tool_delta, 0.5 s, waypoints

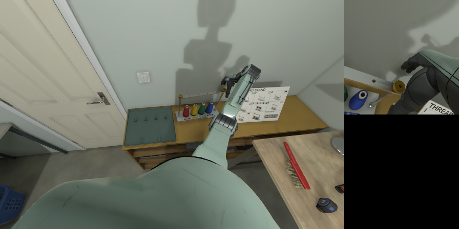R 400 584 667, -1 100 3, 6 -3 100, 115, tips 19 -13 147, 30 125 149, 8 126 150, -13 48 80. Base. Head 24 54. Camera 865, 0 81 59, 100 0 0

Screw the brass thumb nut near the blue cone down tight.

R502502499503498486475t500515501i500484501m500483500r500500500 B500500500
